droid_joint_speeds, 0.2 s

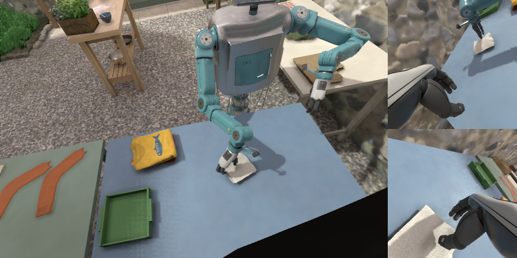R joints 46 13 -24 72 -2 -104 85, 567 -283 59, -6 17 -98, 28 -94 -18, 50, tips 15 14 124, 21 79 125, 4 79 126. L joints 64 57 -62 130 54 -68 36, 440 162 203, 5 -2 -100, -83 55 -5, 36, tips 15 -21 124, 21 -72 125, 4 -73 125. Torso joints 336. Base. Camera 948 -444 938, -60 4 -80, 23 97 -12

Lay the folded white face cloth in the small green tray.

[-0.02, -0.03, -0.01, -0.12, -0.03, 0.10, 0.04, 0.48, 0.000, 0.000, 0.000, 0.000, 0.000, 0.000, 0.000, 0.000, 0.000, 0.00, 0.00, 0.00, 0.00, 0.00, 0.01, 0.00, 0.62, 0.000, 0.000, 0.000, 0.000, 0.000, 0.000, 0.000, 0.000, 0.000, 0.000, 0.000, 0.000, 0.00]
